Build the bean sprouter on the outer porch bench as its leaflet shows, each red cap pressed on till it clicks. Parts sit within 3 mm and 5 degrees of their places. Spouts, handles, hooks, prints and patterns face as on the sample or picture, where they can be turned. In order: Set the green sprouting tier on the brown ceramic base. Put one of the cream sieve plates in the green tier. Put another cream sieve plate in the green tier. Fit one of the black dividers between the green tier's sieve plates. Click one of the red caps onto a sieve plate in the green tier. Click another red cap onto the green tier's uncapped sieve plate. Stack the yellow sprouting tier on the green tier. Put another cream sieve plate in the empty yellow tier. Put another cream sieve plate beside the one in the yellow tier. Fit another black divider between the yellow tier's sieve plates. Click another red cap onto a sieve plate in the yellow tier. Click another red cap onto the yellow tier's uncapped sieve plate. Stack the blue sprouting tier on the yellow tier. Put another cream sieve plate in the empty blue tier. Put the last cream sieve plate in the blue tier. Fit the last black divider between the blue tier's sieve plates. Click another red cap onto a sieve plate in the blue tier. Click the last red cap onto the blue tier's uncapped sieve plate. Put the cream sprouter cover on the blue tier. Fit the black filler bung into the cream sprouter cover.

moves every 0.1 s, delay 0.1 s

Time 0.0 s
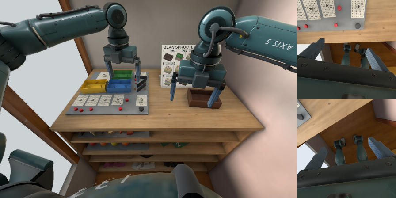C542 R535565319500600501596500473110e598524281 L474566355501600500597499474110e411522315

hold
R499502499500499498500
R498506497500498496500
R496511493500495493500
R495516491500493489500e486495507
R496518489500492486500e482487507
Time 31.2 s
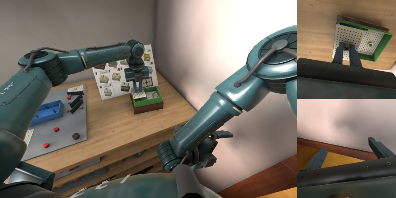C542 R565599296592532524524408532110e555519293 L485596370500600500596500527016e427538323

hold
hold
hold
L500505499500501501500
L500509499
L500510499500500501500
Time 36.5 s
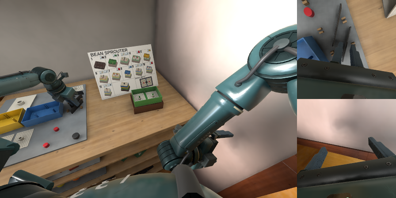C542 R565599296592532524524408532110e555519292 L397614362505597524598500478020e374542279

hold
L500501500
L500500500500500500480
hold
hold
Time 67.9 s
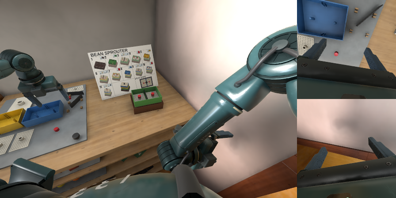C542 R565599296592532524524408532110e555519293 L385595346493599514592501539101e370539268

L448505487502498501500e497505477
L448506488502498501500e497504480
L447506488503498501500e498504484
L447506488502497501500e499504487
L447507488502497501500
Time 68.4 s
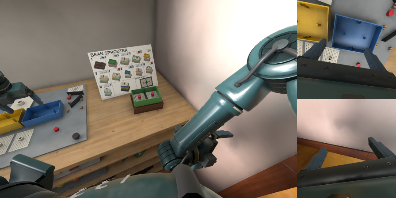C542 R565599296592532524524408532110e555519292 L356598339491598518590500543101e368543256

L448508488502498501500
L450509488502498501500
L458509490502498501500
L466509493502499501500
L478507496
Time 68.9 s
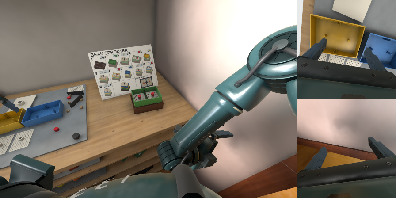C542 R565599296592532524524408532110e555519293 L330602333489597521588500547101e368543254

L487506497
L494504499501499501500
hold
L500500500500500500500
hold
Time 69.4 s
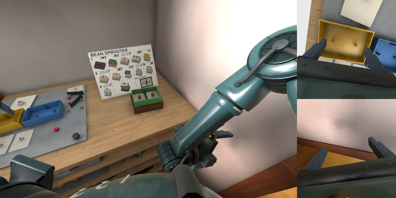C542 R565599296592532524524408532110e555519293 L325604332488597522588500547101e368543256

hold
hold
hold
L501500501
L502501501
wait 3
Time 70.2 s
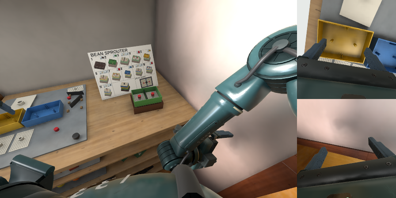C542 R565599296592532524524408532110e555519293 L325605332488597522588500547101e368543256

L498506498500499500500
L496514497500498500500
L497522498
L499526499
L499521500
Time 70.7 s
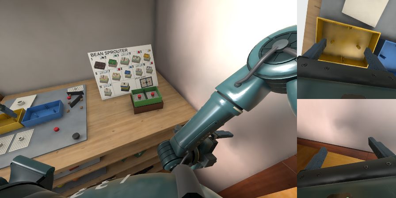C542 R565599296592532524524408532110e555519293 L324612331488597522587500549101e368543257

L499514500
L500507500
hold
hold
L500500500500500500478
hold
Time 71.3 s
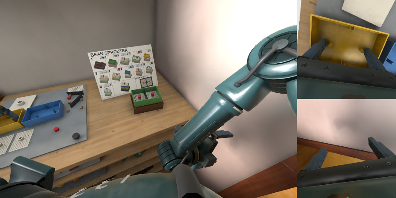C542 R565599296592532524524408532110e555519293 L324617331488597522587500549101e369543259

hold
hold
hold
hold
L500498500
L500493500
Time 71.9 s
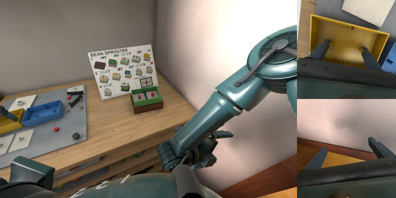C542 R565599296592532524524408532110e555519293 L324617331488597522587500549085e369543259

L501485500e500503493
L506472501
L513463502
L527465506500501500500
L540473509500502500500
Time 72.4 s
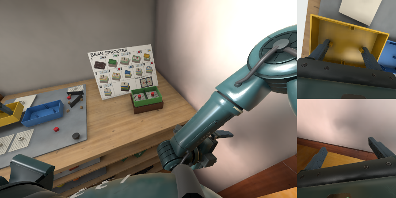C542 R565599296592532524524408532110e555519292 L328604332488597522587500548085e368543255

L548480512499502500500
L550484512499502500500
L552487513500502500500e501503503
L552490512500502500500
L552491513500502500500
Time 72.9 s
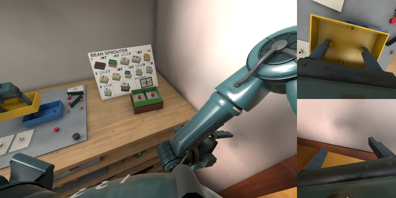C542 R566599296592532524524408532110e555520293 L355595339489597522589500545085e368544252

L552493513500502500500
L553493513500502500500
L552494512500503499500
L552494513
L553494513500502500500
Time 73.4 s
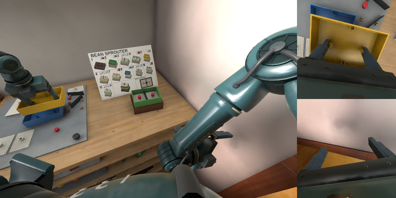C542 R565600296592532524524408532110e555520293 L380591345489597522591500542085e369542260

L553495513500502500500
L553496513500502500500
L553497513500502500500
L553497513500503500500
L553497513
